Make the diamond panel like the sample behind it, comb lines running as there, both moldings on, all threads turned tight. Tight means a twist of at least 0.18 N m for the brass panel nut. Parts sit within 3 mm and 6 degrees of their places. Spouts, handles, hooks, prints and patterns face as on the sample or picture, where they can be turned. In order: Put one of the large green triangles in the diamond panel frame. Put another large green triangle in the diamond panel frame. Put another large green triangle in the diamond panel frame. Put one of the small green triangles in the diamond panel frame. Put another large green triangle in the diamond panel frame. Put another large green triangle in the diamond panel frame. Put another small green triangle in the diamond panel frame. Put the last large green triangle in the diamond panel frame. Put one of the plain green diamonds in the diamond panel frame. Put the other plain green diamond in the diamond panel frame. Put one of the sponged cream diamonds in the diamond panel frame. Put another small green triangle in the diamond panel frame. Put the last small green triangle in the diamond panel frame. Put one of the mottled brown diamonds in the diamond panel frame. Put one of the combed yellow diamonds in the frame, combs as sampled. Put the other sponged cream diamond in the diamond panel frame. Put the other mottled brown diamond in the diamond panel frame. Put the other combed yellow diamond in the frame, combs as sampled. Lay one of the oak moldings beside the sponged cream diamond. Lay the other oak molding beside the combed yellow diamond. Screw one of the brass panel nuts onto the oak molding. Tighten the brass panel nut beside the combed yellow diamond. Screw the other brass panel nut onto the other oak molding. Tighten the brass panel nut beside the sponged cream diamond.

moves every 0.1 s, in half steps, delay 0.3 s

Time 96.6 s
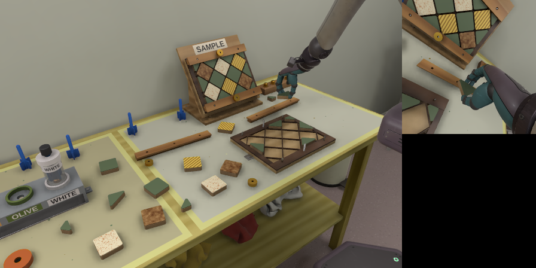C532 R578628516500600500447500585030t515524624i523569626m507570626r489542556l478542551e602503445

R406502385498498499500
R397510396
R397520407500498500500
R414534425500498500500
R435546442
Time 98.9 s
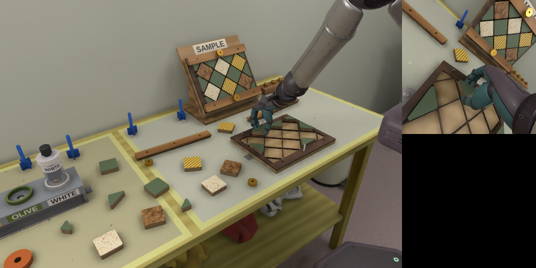C532 R548641478500600500445500583030t514523625i524568625m506569624r489542556l478542551e583518409

R503500503512506509500t502513498i499495499m500496499
R504504500517506511500
R503504499518502514500
R503506497513500510500
R503504499509500506500
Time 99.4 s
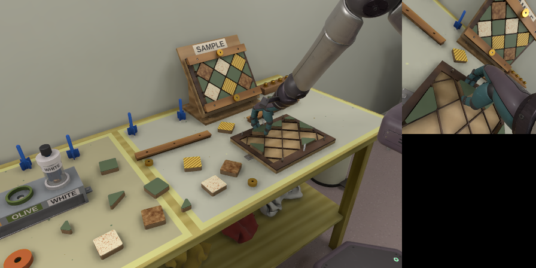C532 R548642479496600507447492585031t515524625i524569625m506569625r489542556l478542551e581523401

R505504498
R506504496
R506504496496500499500
R505506498493500495500
R502508501487500490500t501510497i499492498m500493498
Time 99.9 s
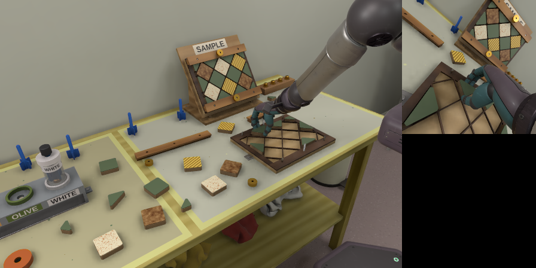C532 R548642479493599511448486584030t515524625i524569625m506570625r489542556l478542551e579530392

R500508504482500486500
R500506504485500490500
R501504503
hold
hold
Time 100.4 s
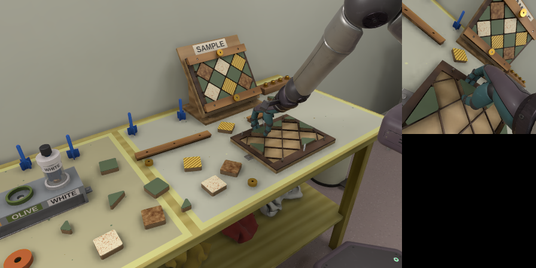C532 R548643479498600503447497585030t515525624i524570625m507570625r489542556l478542551e581522405

hold
Rt501505499i500496499m500497499
R503500499t501500500i500499500m500499500
Rt500498500i500502500m500502500
R503498499t500496500i500504500m500504500
R504490500t500496500i500504500m500504500
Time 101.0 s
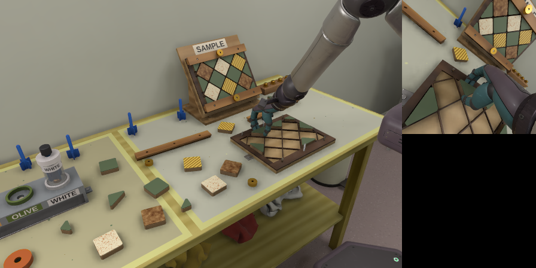C532 R548643479499600501447498585031t515524624i524570625m507570625r489542556l478542551e581521407

R504478500500502500500i500503500m500503500
R506454507500506500500t500498500i500502500r500498502l500499501
R509434516500512500500r500498506l501498505
R516422545500518500500t500499500l500499503
R526422575500522500500l501498504
